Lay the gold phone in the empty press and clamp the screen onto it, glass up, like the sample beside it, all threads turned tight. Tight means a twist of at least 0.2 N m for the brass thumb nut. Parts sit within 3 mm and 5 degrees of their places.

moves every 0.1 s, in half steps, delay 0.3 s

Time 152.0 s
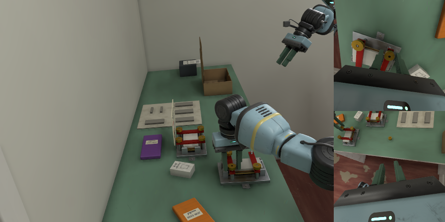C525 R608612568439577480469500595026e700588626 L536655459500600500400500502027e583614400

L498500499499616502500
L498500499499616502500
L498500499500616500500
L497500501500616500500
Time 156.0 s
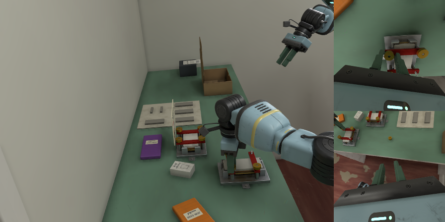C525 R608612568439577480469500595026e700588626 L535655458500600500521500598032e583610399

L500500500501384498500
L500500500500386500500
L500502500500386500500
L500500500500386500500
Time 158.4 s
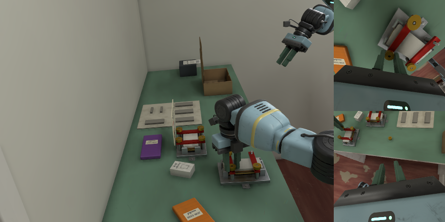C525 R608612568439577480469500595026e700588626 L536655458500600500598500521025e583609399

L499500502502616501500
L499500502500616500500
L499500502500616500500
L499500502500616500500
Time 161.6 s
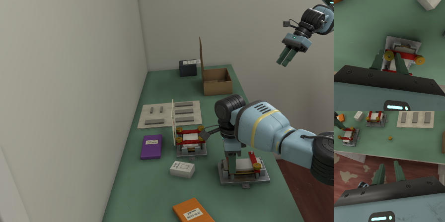C525 R608612568439577480469500595026e700588626 L535655459500600500496500600033e583610399

L500500500498384499500e499498502
L500500500500386500500
L500500500500386500500
L500502500500392500488
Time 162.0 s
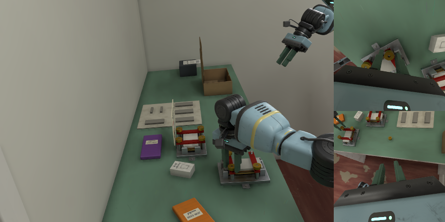C525 R608612568439577480469500595026e700588626 L535655459500600500421500562033e583612399

L500500500500462500500
L502500501500552500500
L500500500500602500500
L500500500500614500500
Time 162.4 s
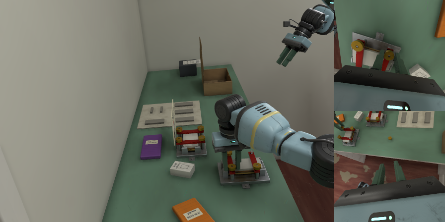C525 R608612568439577480469500595026e700588626 L536655458500600500401500490027e583612399

L500500500500616500500
L500500500500616500500
L499500502500616500500
L499498502500614500500
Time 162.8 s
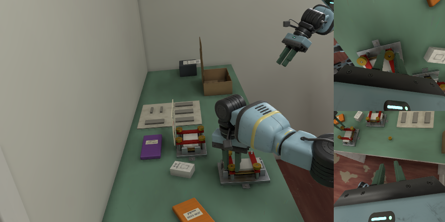C525 R608612568439577480469500595026e700588626 L536655458500600500418500558026e583612399

L499498502500614500500
L499498502500616500500
L499498502500616500500
L499498502500616500500
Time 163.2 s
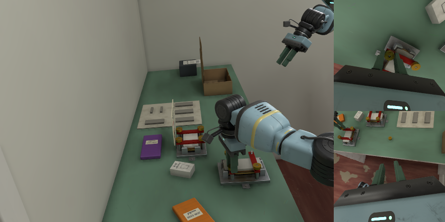C525 R608612568439577480469500595026e700588626 L536655458500600500490500600026e583611399

L499498502500616500500e502488496
L499500502502614501500
L499500502500616500500
L499498502500616500500
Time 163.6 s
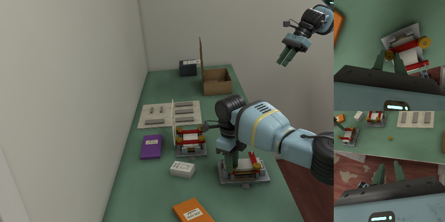C525 R608612568439577480469500595026e700588626 L536656458500600499569500572026e583610399

L499498502500614500500
L499498502501616498500
L499498502501616498500
L499500502500616500500
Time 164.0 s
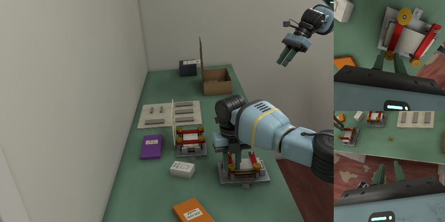C525 R608612568439577480469500595026e700588626 L536656458500600499599500485026e583608398

L499500502500616500500
L499500502500614500500
L499500502500616500500
L499500502500614500500
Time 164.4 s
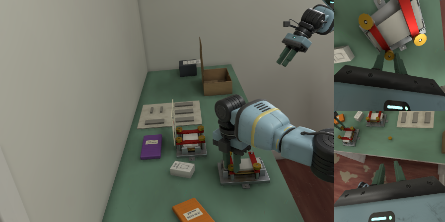C525 R608612568439577480469500595026e700588626 L536656458500600499562500422026e583608399

L499500502500614500510
L499498502500556500506
L500500500500464500500
L500500500500404500500e501496498
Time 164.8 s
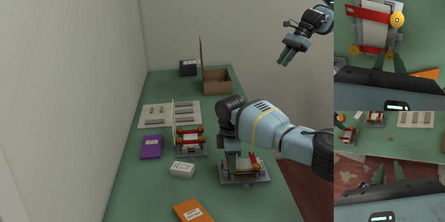C525 R608612568439577480469500595026e700588626 L535656458500600500482500402026e583607398

L501500498500388500500
L500500500500386500500
L500502500500384500500
L500500500500384500500
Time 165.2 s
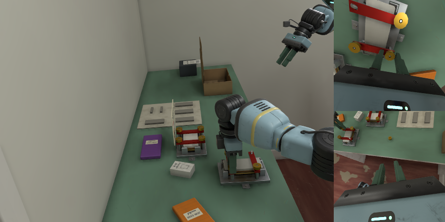C525 R608612568439577480469500595026e700588627 L535655459500600500510500401032e583607399

L500500500500384500500
L500500500500384500500
L500500500500384500500
L500500500502386501500e502500494
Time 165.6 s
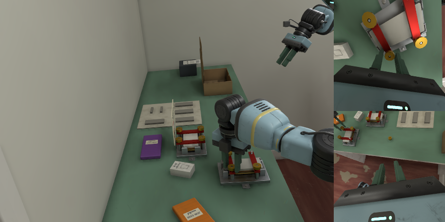C525 R608612568439577480469500595026e700588626 L535655459500600499588500452032e583608399

L500500500500386500500
L500500500500384500500
L500500500500384500500
L501500498500386500500
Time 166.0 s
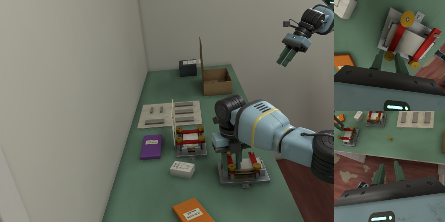C525 R608612568439577480469500595026e700588626 L535656459500600500597500524032e583609399

L500500500500384500500
L500500500500384500500
L500500500500384500500e501502498
L500500500500386500500
